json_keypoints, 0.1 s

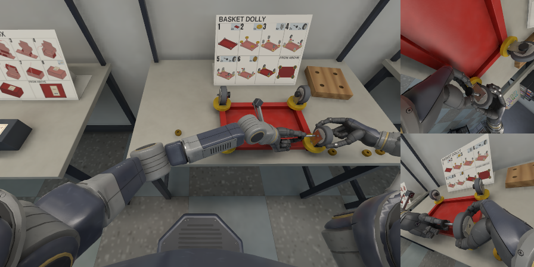R 424 -448 88, -2 86 -51, 100 2 0, 69, tips 16 3 125, 23 87 125, 7 86 126, -10 43 56, -22 41 51. L 421 -356 86, 0 -100 0, -26 0 97, 18, tips 15 -29 124, 24 -62 125, 6 -63 126, -10 -43 56, -22 -42 51. Base. Head 0 57. Camera 103 -3 598, 54 0 -84, 0 -100 0
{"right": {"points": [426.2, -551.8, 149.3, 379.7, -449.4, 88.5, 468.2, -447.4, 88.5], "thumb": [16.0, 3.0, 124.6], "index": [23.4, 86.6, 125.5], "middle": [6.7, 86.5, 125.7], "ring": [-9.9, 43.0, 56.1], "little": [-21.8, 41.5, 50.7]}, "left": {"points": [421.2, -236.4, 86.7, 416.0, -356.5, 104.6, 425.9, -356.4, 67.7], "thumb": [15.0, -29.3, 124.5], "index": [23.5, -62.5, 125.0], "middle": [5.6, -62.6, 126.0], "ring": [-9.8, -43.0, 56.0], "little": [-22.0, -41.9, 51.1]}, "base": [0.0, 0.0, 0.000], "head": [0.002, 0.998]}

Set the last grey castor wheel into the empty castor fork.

{"right": {"points": [427.1, -551.9, 150.1, 388.1, -449.3, 89.3, 461.6, -447.6, 89.3], "thumb": [17.3, 19.1, 124.5], "index": [23.4, 78.6, 125.5], "middle": [6.1, 79.4, 124.3], "ring": [-10.0, 43.2, 56.0], "little": [-21.1, 40.7, 51.3]}, "left": {"points": [421.7, -240.6, 86.1, 417.9, -360.7, 96.8, 423.9, -360.6, 74.4], "thumb": [15.7, -45.2, 119.6], "index": [21.9, -54.6, 123.1], "middle": [5.5, -54.1, 122.8], "ring": [-9.9, -43.2, 55.9], "little": [-21.4, -41.5, 51.0]}, "base": [0.2, 0.0, 0.000]}
